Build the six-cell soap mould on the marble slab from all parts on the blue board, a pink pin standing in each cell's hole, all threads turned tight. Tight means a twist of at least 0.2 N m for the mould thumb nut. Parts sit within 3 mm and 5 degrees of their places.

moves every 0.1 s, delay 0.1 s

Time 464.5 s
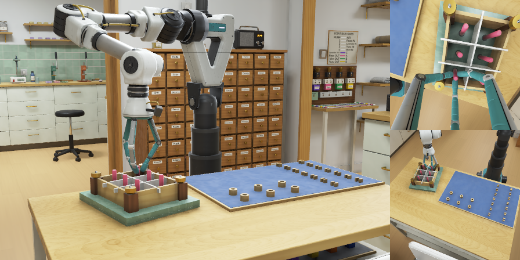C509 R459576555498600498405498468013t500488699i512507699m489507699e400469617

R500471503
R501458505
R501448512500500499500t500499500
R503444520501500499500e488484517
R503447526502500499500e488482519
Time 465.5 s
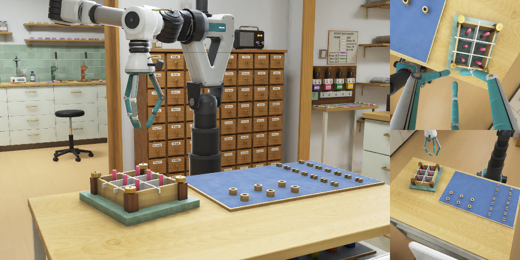C509 R461545566500600499405499468030t500479700i518511699m482511699e393458628

hold
hold
hold
hold
hold
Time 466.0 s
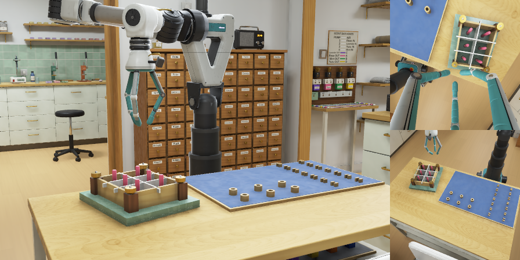C509 R461544567500600500405500468030t500479700i518511699m482511699e393457628

hold
hold
hold
hold
hold
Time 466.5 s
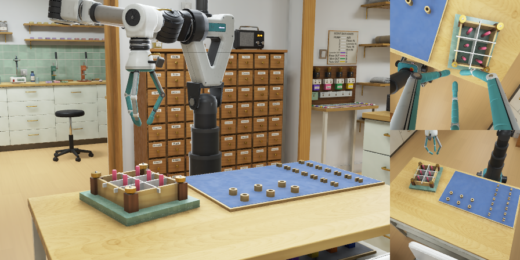C509 R461544567500600500405500468030t500479700i518511699m482511699e393457628

done
